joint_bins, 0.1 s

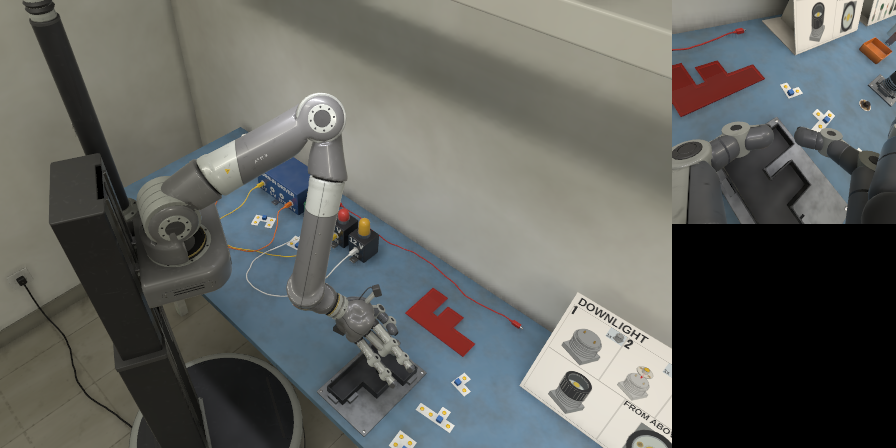R joints -5 62 -36 138 12 -80 134, 513 -270 153, 72 -35 -60, -28 -94 21, 21, tips 0 -23 157, 30 123 159, 0 21 160, -30 125 157. Torso joints 895. Base. Camera 122 -939 1324, 23 67 -71, 94 -33 -1

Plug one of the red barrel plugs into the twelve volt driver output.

128 128 128 128 128 127 128 35 128 128 128 128 128 128 128 128 128 128 128 128 128 141 128 128
